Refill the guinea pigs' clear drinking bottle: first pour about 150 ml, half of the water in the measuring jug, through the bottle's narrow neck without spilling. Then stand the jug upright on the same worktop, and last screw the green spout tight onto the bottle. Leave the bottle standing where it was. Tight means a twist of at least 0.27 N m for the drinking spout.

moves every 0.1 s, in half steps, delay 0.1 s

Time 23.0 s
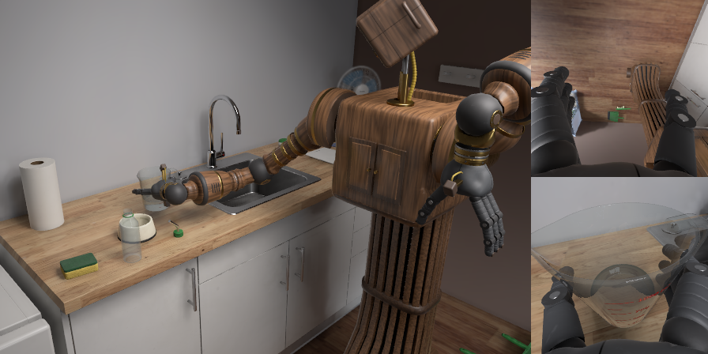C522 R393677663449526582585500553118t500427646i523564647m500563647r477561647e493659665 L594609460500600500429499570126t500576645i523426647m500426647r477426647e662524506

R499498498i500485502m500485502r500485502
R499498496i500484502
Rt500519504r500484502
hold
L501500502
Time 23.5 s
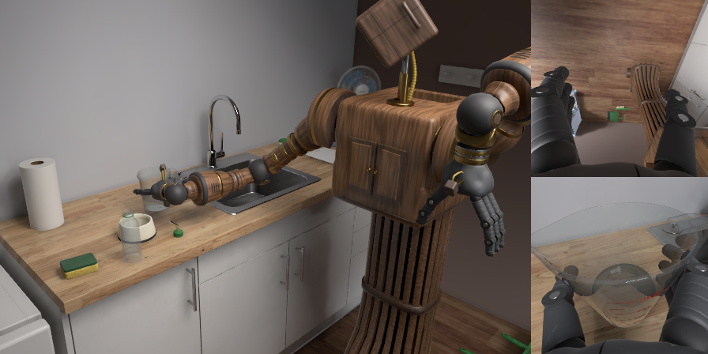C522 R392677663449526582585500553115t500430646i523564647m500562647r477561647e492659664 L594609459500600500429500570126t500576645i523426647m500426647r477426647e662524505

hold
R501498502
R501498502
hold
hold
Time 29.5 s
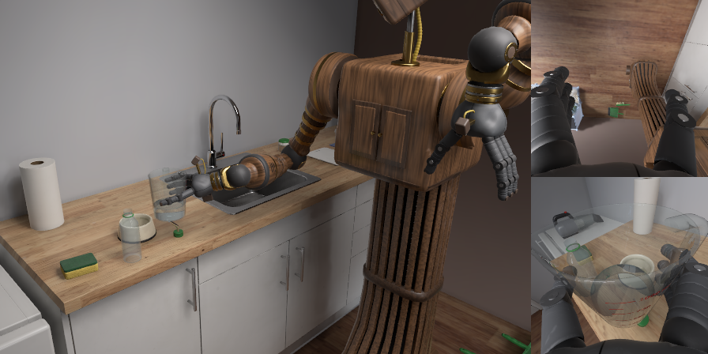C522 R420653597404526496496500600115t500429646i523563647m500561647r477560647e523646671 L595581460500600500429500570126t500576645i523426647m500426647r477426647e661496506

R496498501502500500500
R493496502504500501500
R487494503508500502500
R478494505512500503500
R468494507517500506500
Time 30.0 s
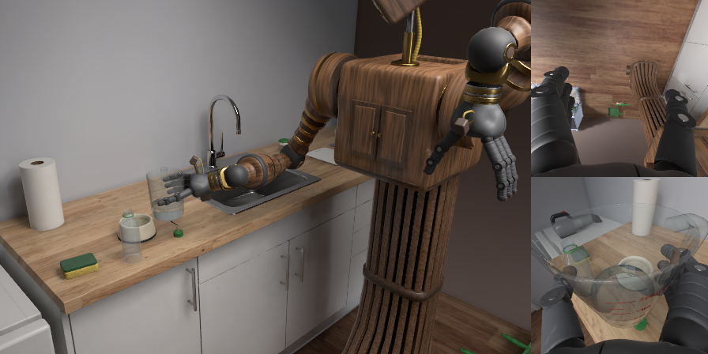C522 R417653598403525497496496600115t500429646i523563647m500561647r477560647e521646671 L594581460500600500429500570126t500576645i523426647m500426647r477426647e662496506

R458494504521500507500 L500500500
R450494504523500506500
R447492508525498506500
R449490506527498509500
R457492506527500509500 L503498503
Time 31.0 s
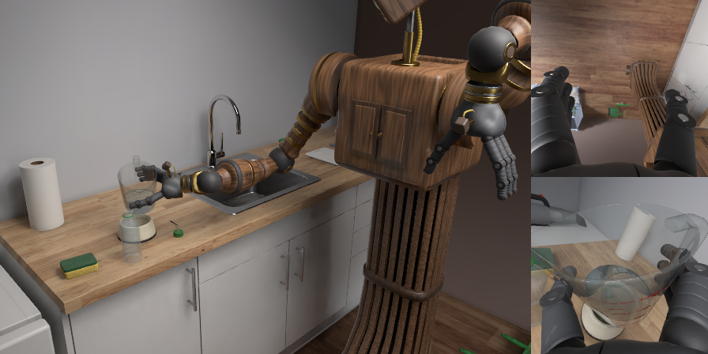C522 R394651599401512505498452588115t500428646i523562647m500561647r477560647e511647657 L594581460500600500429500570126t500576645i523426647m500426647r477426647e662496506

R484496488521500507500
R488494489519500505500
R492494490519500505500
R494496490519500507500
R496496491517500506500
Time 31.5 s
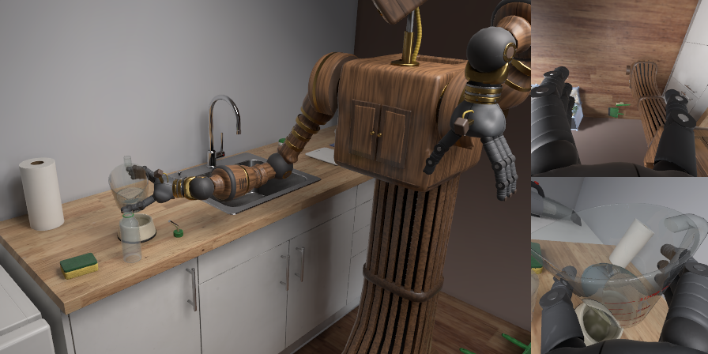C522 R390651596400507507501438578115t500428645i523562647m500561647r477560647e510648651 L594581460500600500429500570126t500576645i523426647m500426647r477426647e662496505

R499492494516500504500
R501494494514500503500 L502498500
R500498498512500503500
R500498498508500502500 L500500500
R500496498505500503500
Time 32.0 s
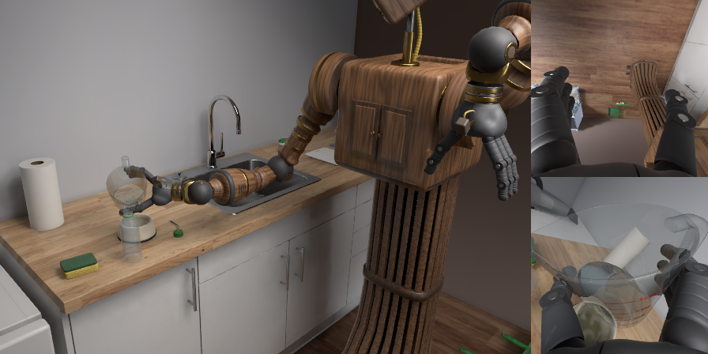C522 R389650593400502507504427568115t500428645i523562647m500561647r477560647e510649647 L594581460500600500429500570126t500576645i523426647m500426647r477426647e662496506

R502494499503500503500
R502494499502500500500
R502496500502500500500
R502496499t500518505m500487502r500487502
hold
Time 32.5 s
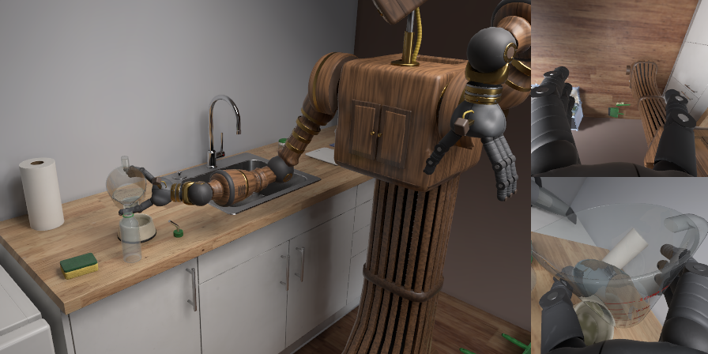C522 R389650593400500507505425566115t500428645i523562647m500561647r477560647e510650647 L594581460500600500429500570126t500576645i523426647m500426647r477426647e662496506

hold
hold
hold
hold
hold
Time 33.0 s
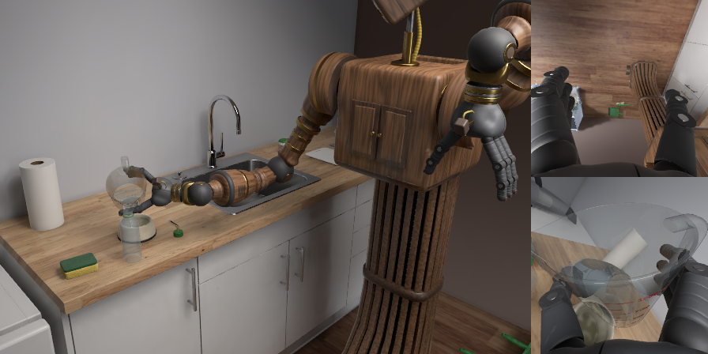C522 R389650593400500507505425566115t500427645i523561647m500560648r477559647e510650646 L594581459500600500429500570126t500576645i523426647m500426647r477426647e662496506

R503496503
R503496503 L503498503
R502496499
hold
R501498496
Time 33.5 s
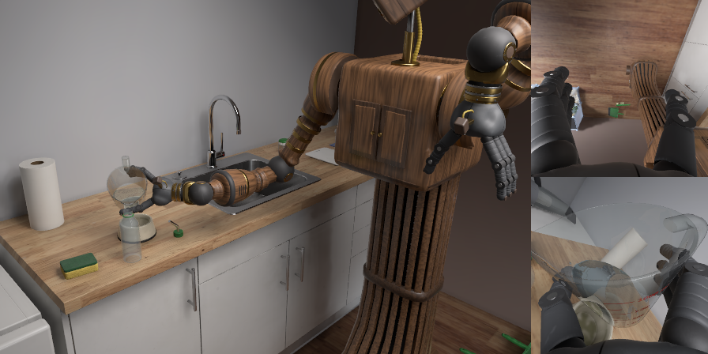C522 R389650593400500507505425566115t500427645i523561647m500560648r477559647e511650647 L594581460500600500429500570126t500576645i523426647m500426647r477426647e662496506

L502500499
R502496500
hold
Ri500486502m500489501r500489501
R501496504
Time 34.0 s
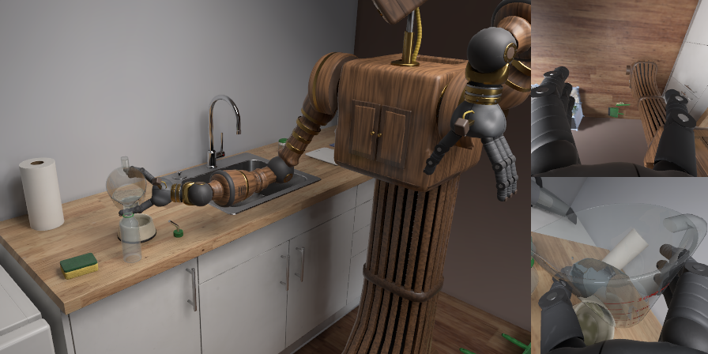C522 R389650593400500507505425566115t500427645i523561647m500560648r477559648e511650646 L594581460500600500429500570126t500576645i523426647m500426647r477426647e662496506

hold
hold
hold
L503498503
R504496501 L503498503
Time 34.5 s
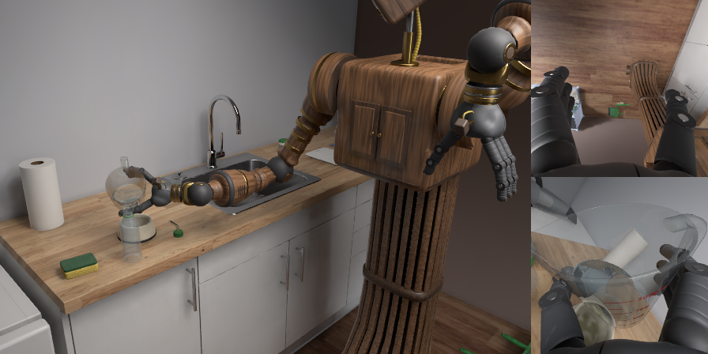C522 R389650593400500507504425566116t500427645i523561647m500560647r477559647e511650647 L594581459500600500429500570126t500576645i523426647m500426647r477426647e662496506

R503496503
hold
R500498500
R500498500
hold
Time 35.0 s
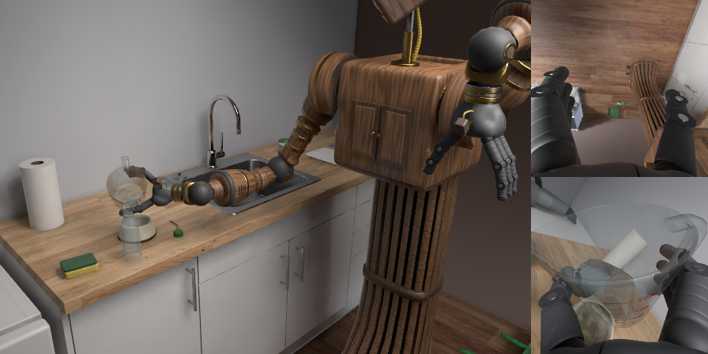C522 R389650593400500507505425566116t500427645i523561647m500560647r477559647e511650647 L594581460500600500429500570126t500576645i523426647m500426647r477426647e661496506

hold
hold
L502500500
hold
hold
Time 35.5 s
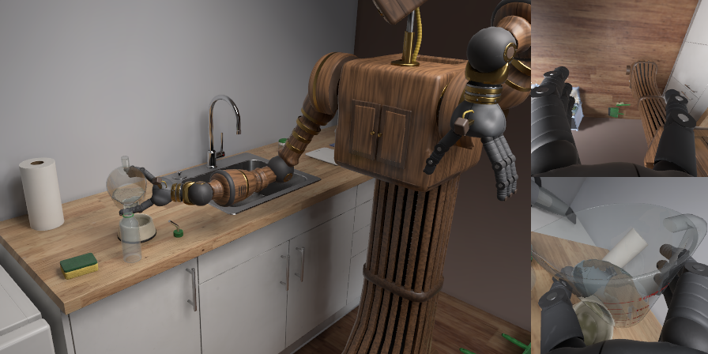C522 R389650593400500507505425566115t500427645i523561647m500560647r477559647e511650647 L594581460500600500429500570126t500576645i523426647m500426647r477426647e661496506

R502496499
hold
hold
hold
R502496499
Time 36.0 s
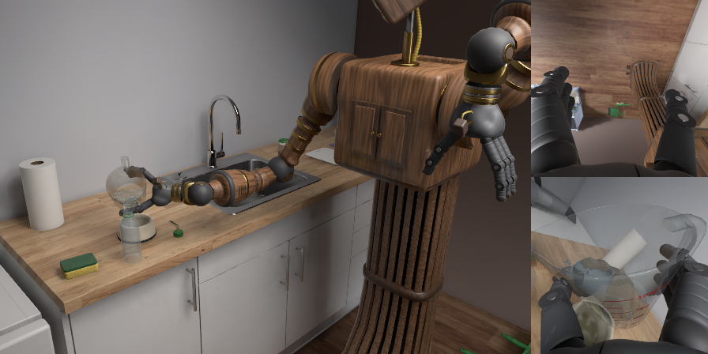C522 R389650594400500507505425566115t500427645i523561647m500560647r477559647e511650647 L594581460500600500429500570126t500576645i523426647m500426647r477426647e661496506

R499498496
hold
hold
hold
hold
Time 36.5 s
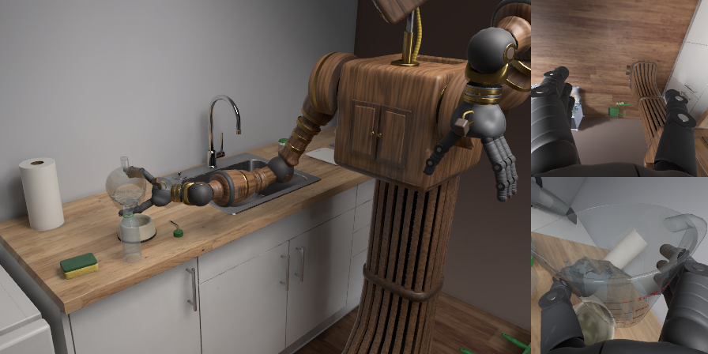C522 R389650592400500507505425566115t500427645i523561647m500560647r477559647e511650646 L594581459500600500429500570126t500576645i523426647m500426647r477426647e662496505

R503496503
R503496505
R501496502
L502498500
hold
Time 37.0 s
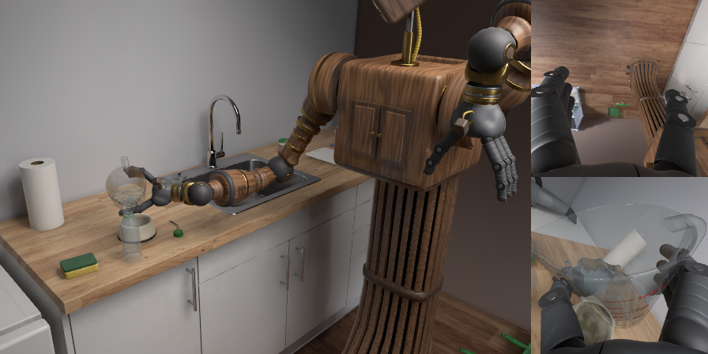C522 R389650592400500507504425566115t500427645i523561647m500560647r477559647e511650647 L594581459500600500429500570126t500576645i523426647m500426647r477426647e662496506

R502496500 L503498503
R500498502 L500500500
R500498502
hold
hold
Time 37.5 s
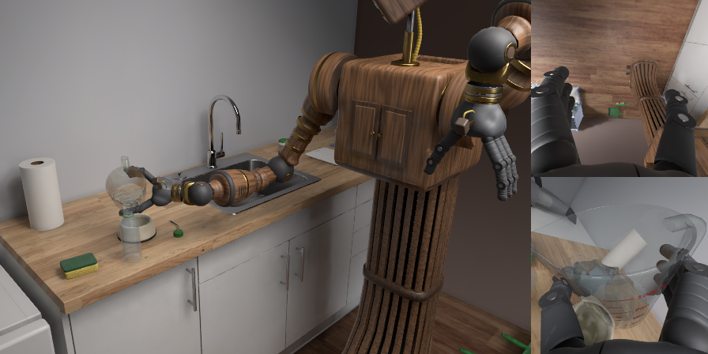C522 R389650593400500507505425566115t500427645i523561647m500560647r477559647e510650647 L594581459500600500429500570126t500576645i523426647m500426647r477426647e661496506

hold
hold
hold
hold
L502500500
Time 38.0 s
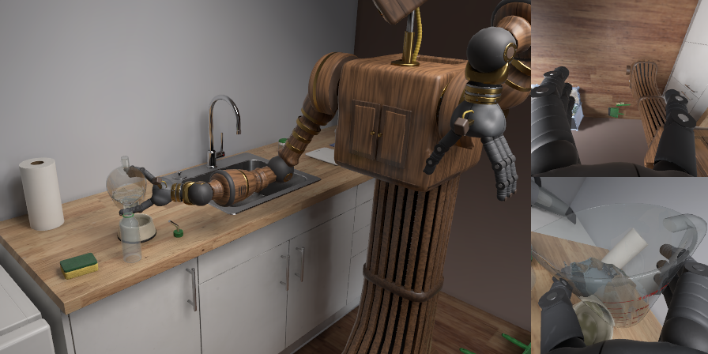C522 R389650593400500507505425566115t500427645i523561647m500560647r477559647e511650647 L594581460500600500429500570126t500576645i523426647m500426647r477426647e661496506

hold
hold
hold
L503498503
R503496503
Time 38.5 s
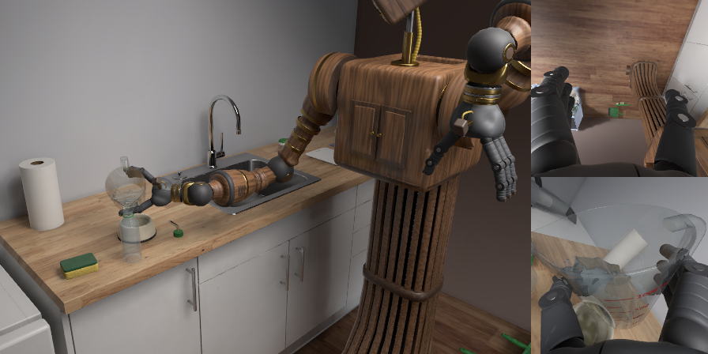C522 R389650593400500507505425566115t500427645i523561647m500560647r477559647e511650647 L594582459500600500429500570126t500576645i523426647m500426647r477426647e661496506

R502496499
hold
R499498496
hold
R502496500t500520505
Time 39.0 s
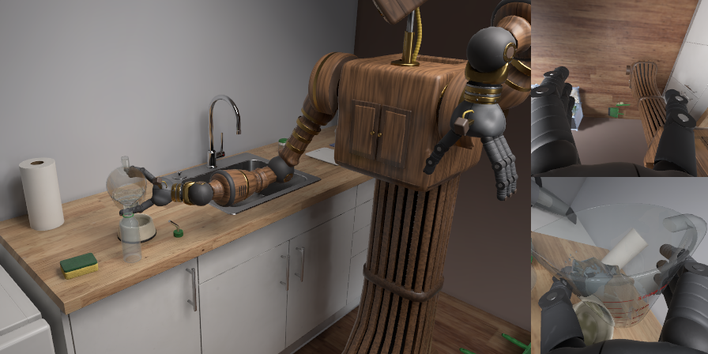C522 R389650593400500507505425566115t500427645i523561647m500560647r477559647e511650646 L594581459500600500429500570126t500576645i523426647m500426647r477426647e662496506

hold
hold
R503496505
R501496502
hold
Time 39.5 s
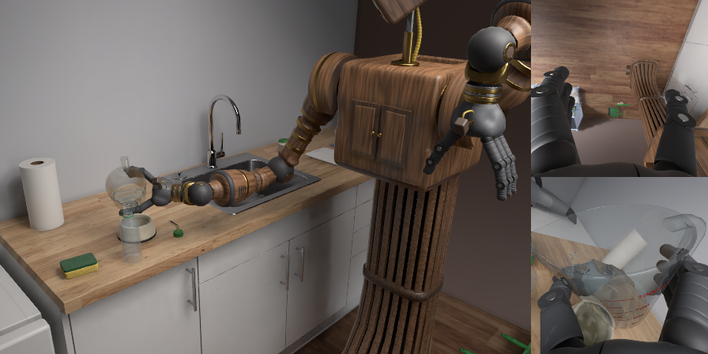C522 R389650593400500507504425566115t500428645i523561647m500560647r477559647e511650647 L594581459500600500429500570126t500576645i523426647m500426647r477426647e662496506

hold
R501496502 L502498500
R501498502 L500500500
hold
hold
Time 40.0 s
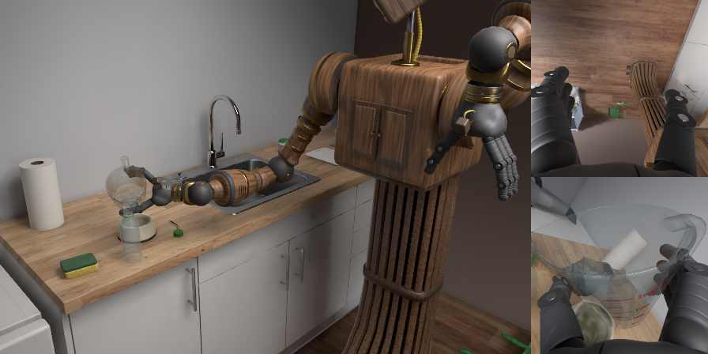C522 R389650593400500507505425566115t500428645i523561647m500560647r477559647e511650647 L594581460500600500429500570126t500576645i523426647m500426647r477426647e662496506

hold
L504498501
hold
hold
hold
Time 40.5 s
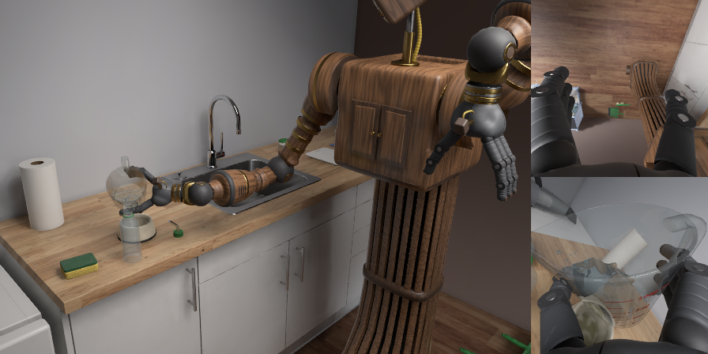C522 R389650593400500507505425566115t500428645i523561647m500560647r477559647e511650647 L594581460500600500429500570126t500576645i523426647m500426647r477426647e661496506

R500494498504500501500
R502492499508500502500
R502492499510500502500
R502492499512500503500
R502492499510500502500
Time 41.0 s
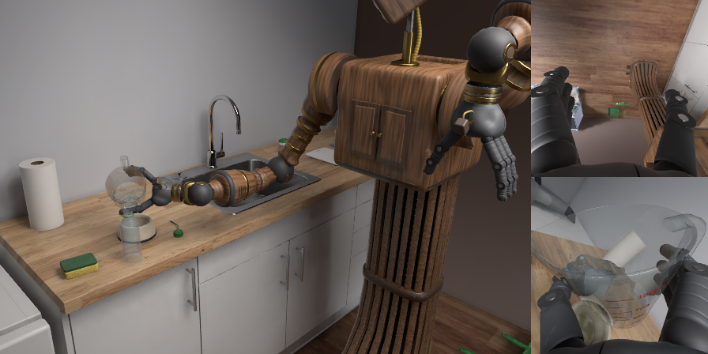C522 R389649593400499507506422562114t500428645i523561647m500560647r477559647e511650646 L594581460500600500429500570126t500576645i523426647m500426647r477426647e662496506

R502492499509500504500
R502492499509500504500
R502492499510500502500
R503490503508500502500t500520506
R504490501508500502500 L503498503
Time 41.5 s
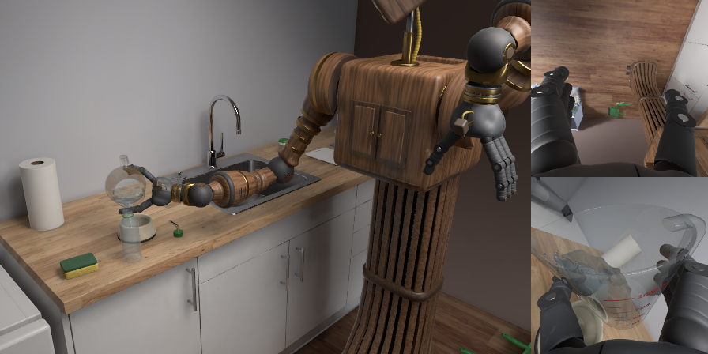C522 R389648592400496507508417555114t500428645i523561647m500560647r477559647e511650646 L594581460500600500429500570126t500576645i523426647m500426647r477426647e662496506

R501492496506500501500
R499494494506500501500
R499494496
R502494499504500501500 L502500499
R504492501503500503500
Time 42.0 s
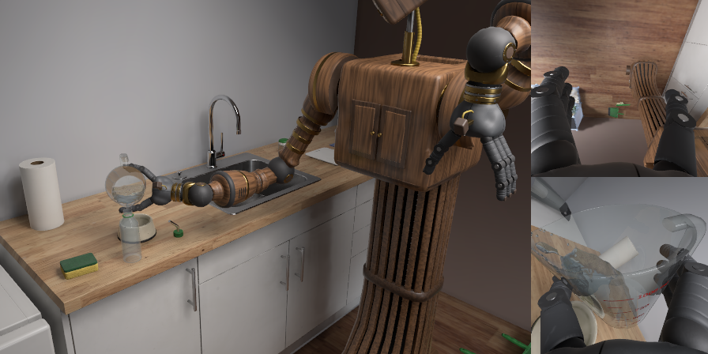C522 R389647591400494507508414551115t500427645i523561647m500560647r477559647e511650645 L594581459500600500429500570126t500576645i523426647m500426647r477426647e662496506

R503494503503500503500
R503494505504500501500
R501496502
hold
R500496498502500500500
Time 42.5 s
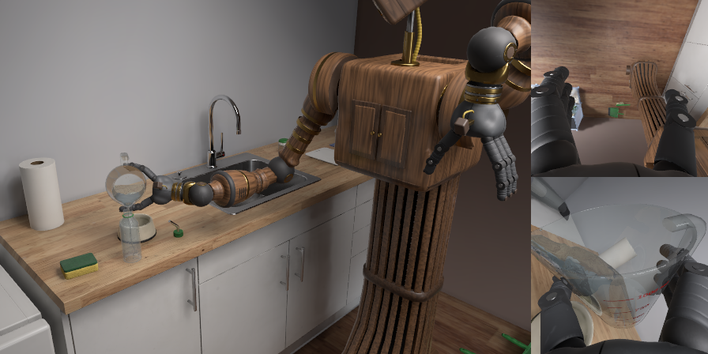C522 R390646592400493507509413549115t500427645i523561647m500560647r477559647e511650646 L594581460500600500429500570126t500576645i523426647m500426647r477426647e662496506

hold
hold
hold
R502496500502500500500
hold
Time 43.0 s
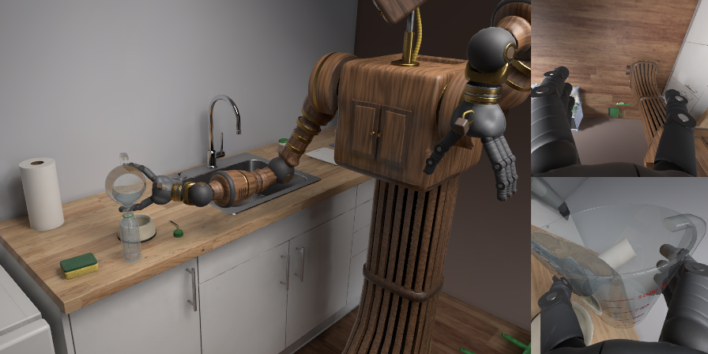C522 R389646592400493506509413548115t500427645i523561647m500560647r477559647e511650646 L594581460500600500429500570126t500576645i523426647m500426647r477426647e662496506

R502496500
R502496500502500500500
R502494500
R504494501501500502500
L503498503
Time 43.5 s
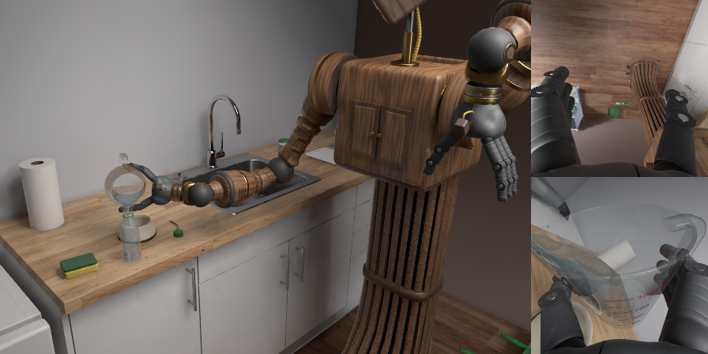C522 R390645591400492506510412547115t500427645i523561647m500560647r477559647e511650646 L594581460500600500429500570126t500576645i523426647m500426647r477426647e662496506

R500496502502500500500
hold
R500498500502500500500 L500500498
R502496500
hold
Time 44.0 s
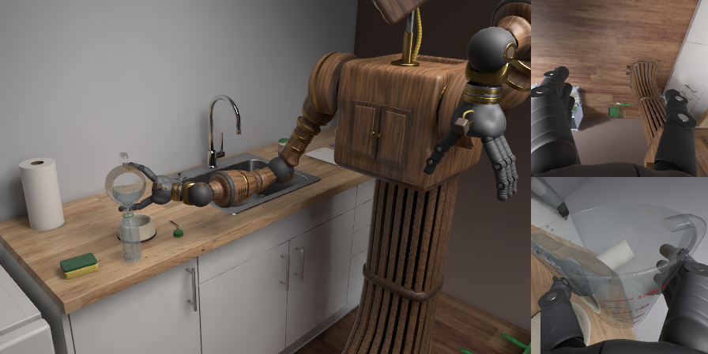C522 R389645591401492506510412546115t500427645i523561647m500560647r477559647e511650646 L594581459500600500429500570126t500576645i523426647m500426647r477426647e662496506

R502494500502500500500
R502496499
L500500500
R500496498502500500500 L500500500
hold
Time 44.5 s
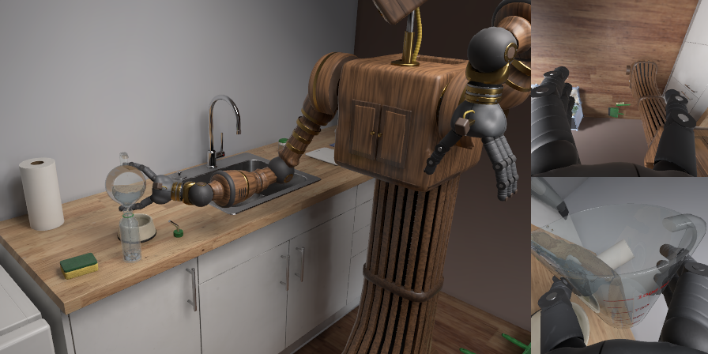C522 R389645591401492506510411545115t500427645i523561647m500560647r477559647e511650645 L594581459500600500429500570126t500576645i523426647m500426647r477426647e662496506

R502496500
hold
R503496503502500500500
R503494503
R502494500501500502500 L503498503
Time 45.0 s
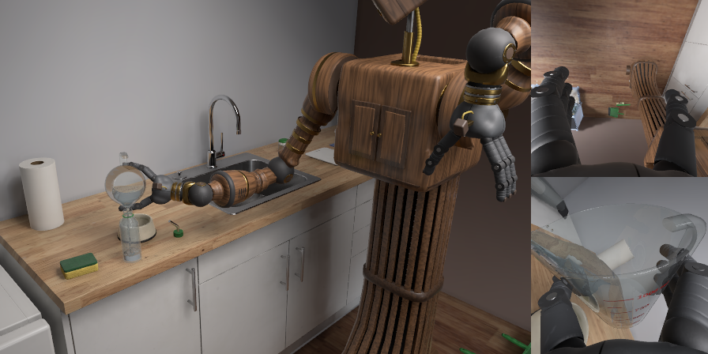C522 R390645592401491506511411544115t500427645i523561647m500560647r477559647e511650646 L594581460500600500429500570126t500576645i523426647m500426647r477426647e662496506

R501496494
R499498494502500500500 L500500498
hold
R502496500
R504496501502500500500
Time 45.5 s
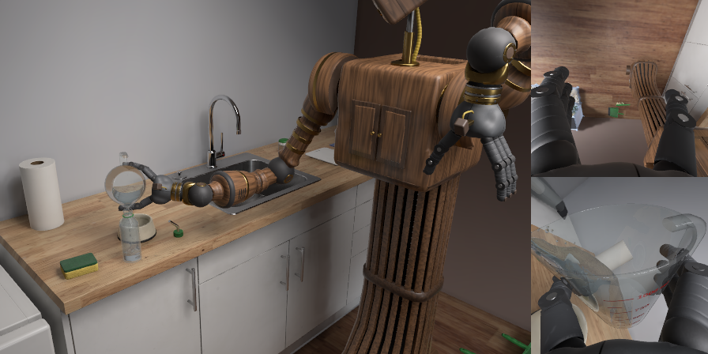C522 R389645591401491506511410543115t500427645i523561647m500560647r477559647e511650645 L594581459500600500429500570126t500576645i523426647m500426647r477426647e662496506

R503496503
hold
R500496502502500500500
L500500498
R504494501
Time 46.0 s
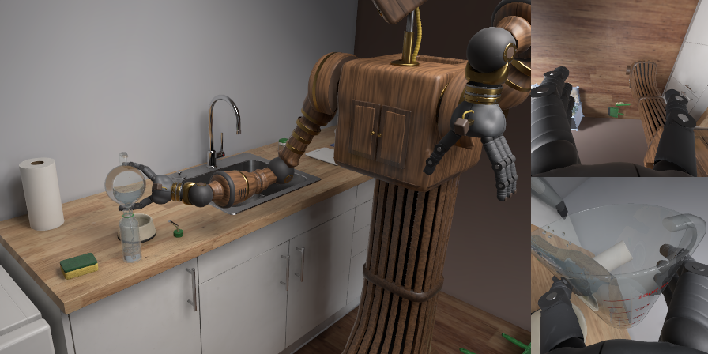C522 R389644590401490506511410542115t500427645i523561647m500560647r477559647e511650645 L594581460500600500429500570126t500576645i523426647m500426647r477426647e662496506

R504494501502500500500 L503498503
R501496502
L500500500
R500498500502500500500t500522506m500490501r500490501
R500496500
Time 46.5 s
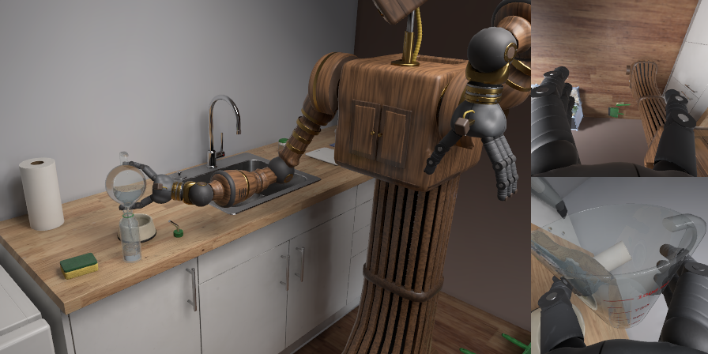C522 R390644591401490506511409541115t500427645i523561647m500560647r477559647e511650646 L594581460500600500429500570126t500576645i523426647m500426647r477426647e661496506

hold
R502496499501500502500
R503496497
hold
R502496500502500500500
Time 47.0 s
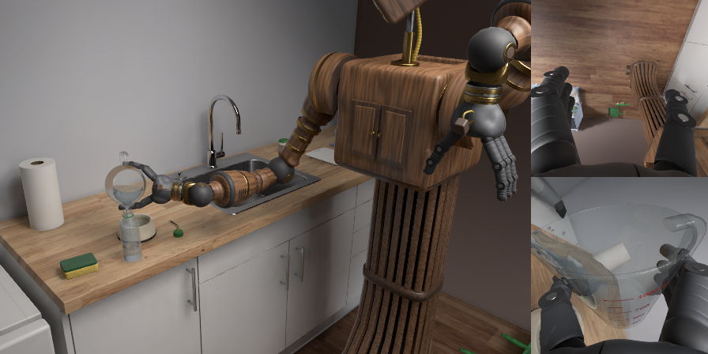C522 R390644591401489506512409540115t500428645i523561647m500560647r477559647e511650645 L594581460500600500429500570126t500576645i523426647m500426647r477426647e662496506

R502496500
hold
R503496503502500500500
R503496503 L503498503
R500496498 L504498501
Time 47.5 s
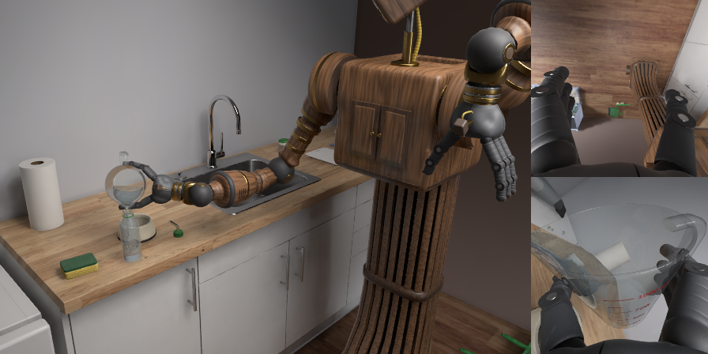C522 R390643591401489506512409539115t500428645i523561647m500560647r477559647e511650646 L594581460500600500429500570126t500576645i523426647m500426647r477426647e662496506

R499498494
hold
L500500498
hold
hold
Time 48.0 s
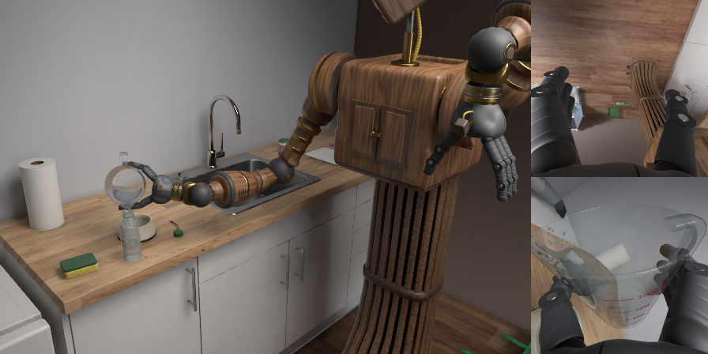C522 R390644590401489505512409539115t500428645i523561647m500560647r477559647e511650645 L594581459500600500429499570126t500576645i523426647m500426647r477426647e662496505

R501496502
R501496502502500500500
L500500500
hold
R502496500
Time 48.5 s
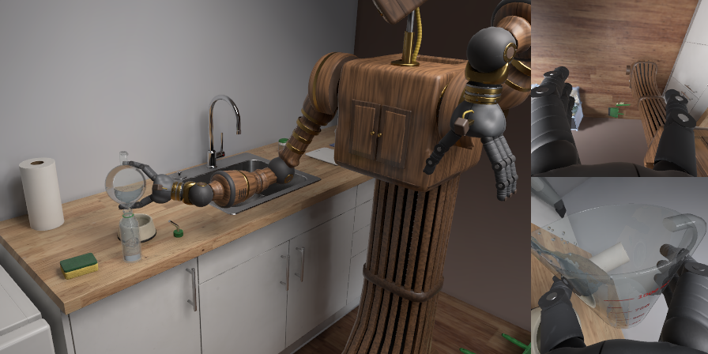C522 R390643590401489505512408538115t500428645i523561647m500560647r477559647e511650645 L594581459500600500429500570126t500576645i523426647m500426647r477426647e662496506

R504494501502500500500
R502494500 L504498501
R500496502 L500500500
R500498502502500500500
hold
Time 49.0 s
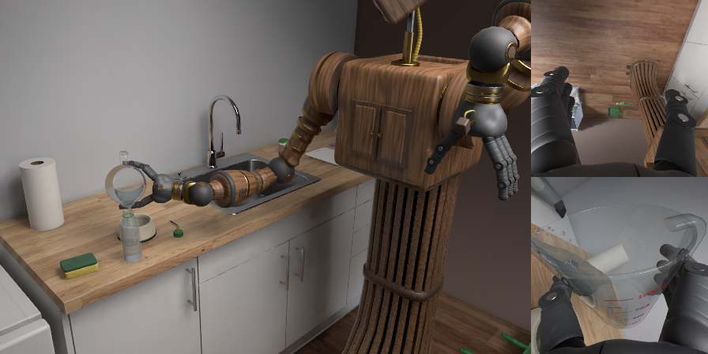C522 R390643590401489505512408537115t500428645i523562647m500560647r477559647e511650645 L594581460500600500429500570126t500576645i523426647m500426647r477426647e661496506

hold
R501498502496500499500 L504498501
R501502502492500498500
R500508502486500497500
R499514504481500495500
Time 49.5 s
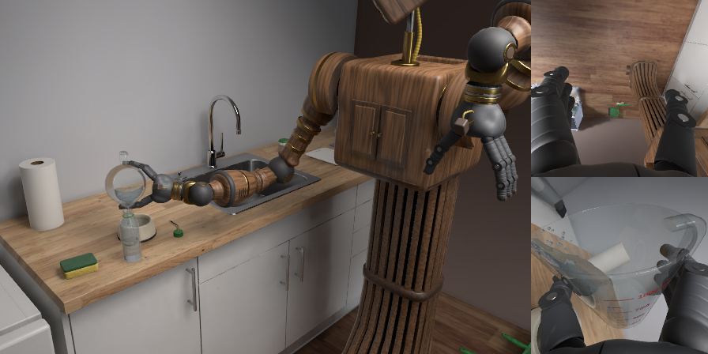C522 R390644591401490505512409541115t500428645i523562647m500560647r477559647e511650645 L594581460500600500429500570126t500576645i523426647m500426647r477426647e662496506

R499514506477500494500
R500512508477500492500
R502510511477500492500
R502510509475500494500
R500508502481500495500
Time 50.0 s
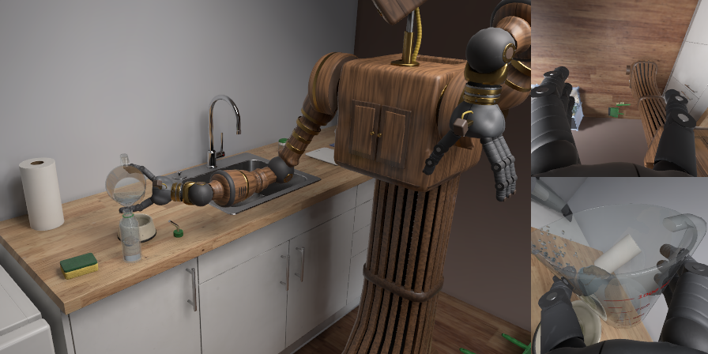C522 R389648593400497507506420560115t500428645i523562647m500560647r477559647e511650647 L594581460500600500429500570126t500576645i523426647m500426647r477426647e662496506

R499504498488500497500 L500500498
R498502500485500494500
R498504508479500493500
R499504514473500493500
R500506518471500493500
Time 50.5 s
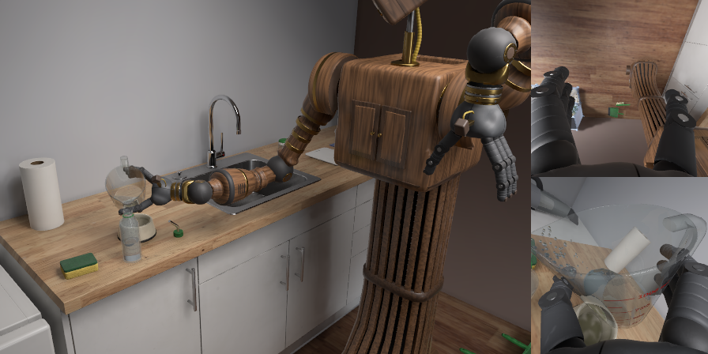C522 R389650594400504507502432574115t500428645i523562647m500560647r477559647e510649649 L594581459500600500429499570126t500576645i523426647m500426647r477426647e662496506

R497506520469500491500
R495504521469500491500 L500500500
R494504523469500492500
R491504527471502493500
R484500539475506494500
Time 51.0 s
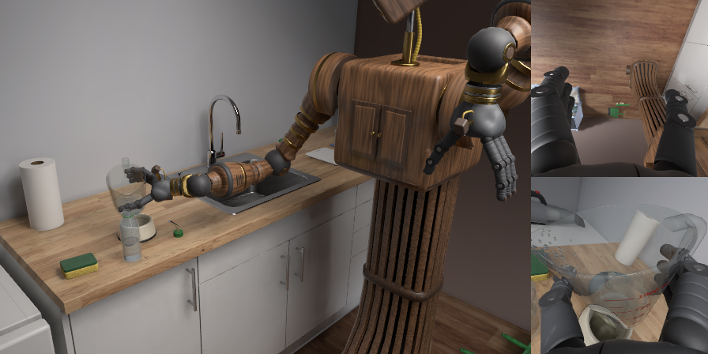C522 R387653599401514504498457590115t500428645i523562647m500561647r477559647e507645657 L594581459500600500429500570126t500576645i523426647m500426647r477426647e662496506

R479494554480510497500
R471496569484514500500 L504498501
R464502582485516503500 L500500500
R462510588485518503500
R467518587485520501500
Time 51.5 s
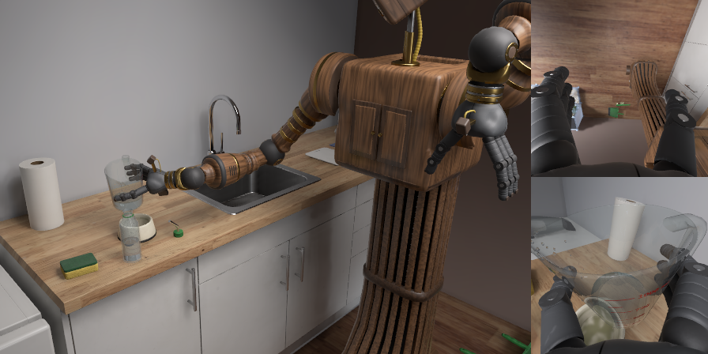C522 R379653617402516513509475596115t500428645i523562647m500561647r477560647e501637666 L594581460500600500429499570126t500576645i523426647m500426647r477426647e661496506

R473526586482518498500
R477532585480516497500
R483540580481516495500
R489548571481516495500
R492550558483512496500 L500498498
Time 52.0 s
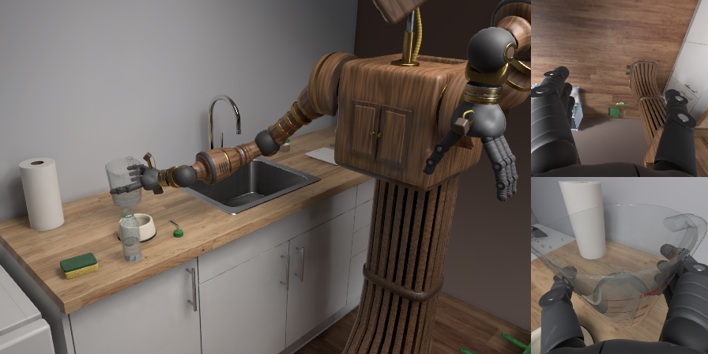C522 R372663641406521525524492597115t500428645i523562647m500561647r477560647e498632671 L594581460500600500429499570126t500576645i523426647m500426647r477426647e662496506

R495550544486510497500
R498542526
R502532511498502500500
R502520500
R504512501
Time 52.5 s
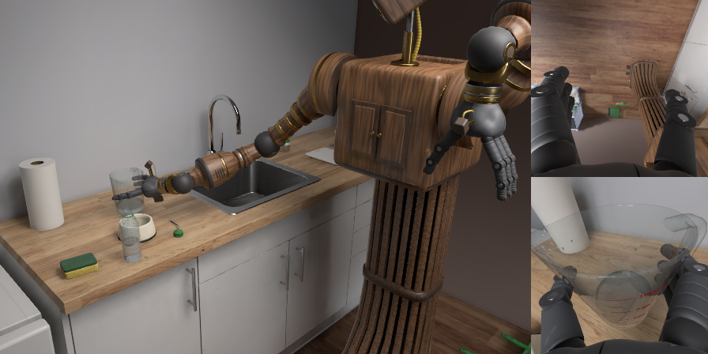C522 R371675649408525529530500595115t500429645i523562647m500561647r477560647e499634668 L594581459500600500429500570126t500576645i523426647m500426647r477426647e661496506

R504504501
R502504499
R499502496
R499500496 L500502498
Ri500484502m500488501r500488501
